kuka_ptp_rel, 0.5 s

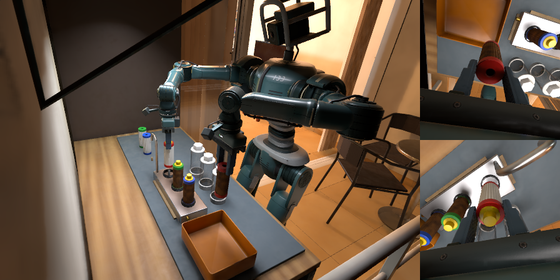R joints 90 27 -95 86 -89 85 -102, 504 -104 202, -1 1 -100, -33 -94 -1, 40. L joints 104 51 -100 104 -81 89 -126, 453 233 275, 0 0 -100, 3 -100 0, 41. Torso joints 482. Base. Camera 824 744 671, -47 -77 -44, -87 49 7

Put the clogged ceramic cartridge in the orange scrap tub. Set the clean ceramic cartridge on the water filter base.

R: GRIP(30.4)
L: PTP_REL {A1 -3.01, A2 2.70, A3 -1.18, A4 -1.39, A5 -2.86, A6 -2.51, A7 -4.06}
L: GRIP(31.3)
